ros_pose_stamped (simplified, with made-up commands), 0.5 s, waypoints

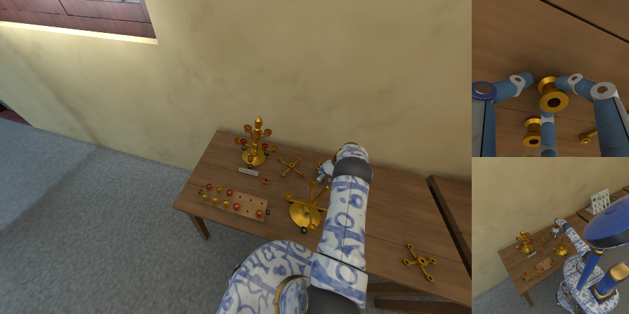R 673 -21 23, 0 12 -99, 1 99 12, 29, tips 0 -33 147, 17 5 143, -17 5 143. Base. Camera 9 185 828, 57 28 -78, 44 -90 0
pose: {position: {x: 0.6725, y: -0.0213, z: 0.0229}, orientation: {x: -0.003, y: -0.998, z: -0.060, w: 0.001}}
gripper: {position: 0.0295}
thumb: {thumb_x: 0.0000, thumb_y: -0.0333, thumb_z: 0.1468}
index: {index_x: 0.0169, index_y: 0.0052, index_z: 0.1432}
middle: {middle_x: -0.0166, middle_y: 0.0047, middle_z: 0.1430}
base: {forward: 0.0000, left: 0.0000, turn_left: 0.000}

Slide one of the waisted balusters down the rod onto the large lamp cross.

pose: {position: {x: 0.6720, y: -0.0210, z: 0.0398}, orientation: {x: -0.003, y: -0.998, z: -0.061, w: 0.001}}
gripper: {position: 0.0146}
thumb: {thumb_x: 0.0000, thumb_y: -0.0326, thumb_z: 0.1469}
index: {index_x: 0.0025, index_y: 0.0031, index_z: 0.1363}
middle: {middle_x: -0.0020, middle_y: 0.0031, middle_z: 0.1361}
base: {forward: 0.0000, left: -0.0001, turn_left: 0.000}
